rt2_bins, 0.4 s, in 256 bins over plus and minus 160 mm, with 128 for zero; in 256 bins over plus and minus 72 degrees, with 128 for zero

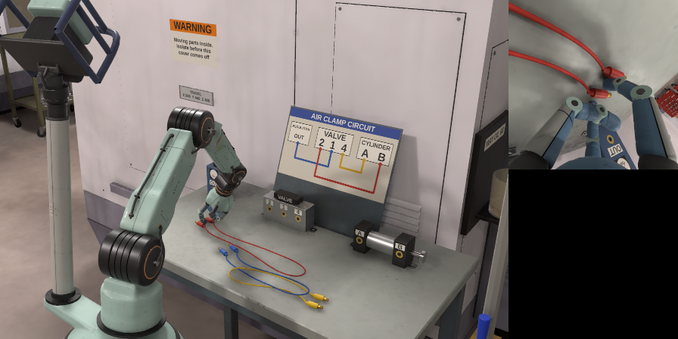R 528 261 12, 4 43 -90, 9 90 43, 38, tips 0 29 102, 23 12 147, -24 12 147. Base. Camera -734 -939 958, 72 57 -40, 62 -78 -1

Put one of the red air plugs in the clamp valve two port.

0 128 128 128 128 128 128 221 128 128 128 114 121 122 141 121 123 128 128 128
